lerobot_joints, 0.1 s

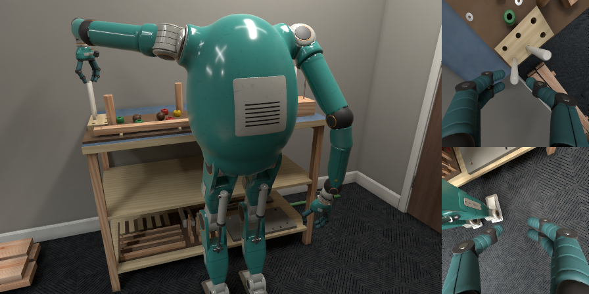R joints -33 17 -15 51 136 -15 -15, -99 -324 413, 30 13 -94, -24 -95 -21, 39, tips 0 -29 145, 12 28 147, -12 28 147. L joints 81 75 -66 49 94 -95 -52, 516 554 1018, -1 0 -100, -71 71 0, 34, tips 0 26 145, 12 -25 147, -12 -25 146. Torso joints 485. Base. Camera -1058 403 1237, 89 -28 -37, -31 -95 -1
{"right_j1.pos": -32.9, "right_j2.pos": 17.3, "right_j3.pos": -14.5, "right_j4.pos": 51.5, "right_j5.pos": 136.2, "right_j6.pos": -14.9, "right_j7.pos": -14.6, "right_grip.pos": 31, "right_thumb_x.pos": 0.0, "right_thumb_y.pos": -28.8, "right_thumb_z.pos": 145.5, "right_index_x.pos": 11.5, "right_index_y.pos": 27.7, "right_index_z.pos": 146.7, "right_middle_x.pos": -11.5, "right_middle_y.pos": 27.7, "right_middle_z.pos": 146.7, "left_j1.pos": 81.3, "left_j2.pos": 74.6, "left_j3.pos": -66.0, "left_j4.pos": 49.2, "left_j5.pos": 93.7, "left_j6.pos": -95.1, "left_j7.pos": -52.0, "left_grip.pos": 27, "left_thumb_x.pos": 0.0, "left_thumb_y.pos": 26.4, "left_thumb_z.pos": 145.4, "left_index_x.pos": 11.5, "left_index_y.pos": -25.0, "left_index_z.pos": 146.8, "left_middle_x.pos": -11.5, "left_middle_y.pos": -25.4, "left_middle_z.pos": 146.4, "t1.pos": 484.6, "forward.pos": 0.0, "left.pos": 0.0, "turn_left.pos": 0.0}

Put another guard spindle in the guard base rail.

{"right_j1.pos": -32.9, "right_j2.pos": 17.3, "right_j3.pos": -14.5, "right_j4.pos": 51.5, "right_j5.pos": 136.2, "right_j6.pos": -14.9, "right_j7.pos": -14.7, "right_grip.pos": 31, "right_thumb_x.pos": 0.0, "right_thumb_y.pos": -28.5, "right_thumb_z.pos": 145.2, "right_index_x.pos": 11.5, "right_index_y.pos": 28.0, "right_index_z.pos": 146.2, "right_middle_x.pos": -11.5, "right_middle_y.pos": 28.0, "right_middle_z.pos": 146.2, "left_j1.pos": 77.1, "left_j2.pos": 74.3, "left_j3.pos": -65.4, "left_j4.pos": 51.0, "left_j5.pos": 93.9, "left_j6.pos": -91.3, "left_j7.pos": -51.1, "left_grip.pos": 28, "left_thumb_x.pos": 0.0, "left_thumb_y.pos": 26.5, "left_thumb_z.pos": 145.3, "left_index_x.pos": 11.5, "left_index_y.pos": -25.6, "left_index_z.pos": 146.7, "left_middle_x.pos": -11.5, "left_middle_y.pos": -25.5, "left_middle_z.pos": 146.3, "t1.pos": 484.6, "forward.pos": 0.0, "left.pos": 0.0, "turn_left.pos": 0.0}
